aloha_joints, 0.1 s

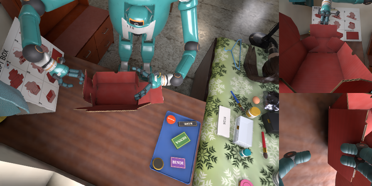R joints 63 74 -44 85 111 -75 -78, 524 -294 104, 2 52 -85, -13 85 51, 48, tips 0 -33 130, 12 32 131, -12 32 131. L joints 38 27 -20 89 113 -56 9, 484 -10 96, 10 -99 -4, -99 -10 -2, 126, tips 0 93 133, 12 -97 133, -12 -100 131. Torso joints 433. Base. Camera 966 -8 796, -51 4 -86, -3 100 6
[0.667, 0.463, -0.342, 1.559, 1.966, -0.982, 0.159, 1.00, 0.000, 0.093, 0.133, 0.012, -0.097, 0.133, -0.012, -0.100, 0.131, 1.108, 1.299, -0.760, 1.489, 1.937, -1.302, -1.362, 0.38, 0.000, -0.033, 0.130, 0.012, 0.032, 0.131, -0.012, 0.032, 0.131, 0.433, 0.000, 0.000, 0.000]

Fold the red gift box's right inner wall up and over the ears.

[0.645, 0.460, -0.348, 1.563, 1.976, -0.988, 0.186, 1.00, 0.000, 0.099, 0.129, 0.012, -0.099, 0.131, -0.012, -0.098, 0.132, 1.094, 1.275, -0.743, 1.503, 1.962, -1.280, -1.348, 0.38, 0.000, -0.033, 0.130, 0.012, 0.032, 0.131, -0.012, 0.032, 0.131, 0.432, 0.000, 0.000, 0.000]
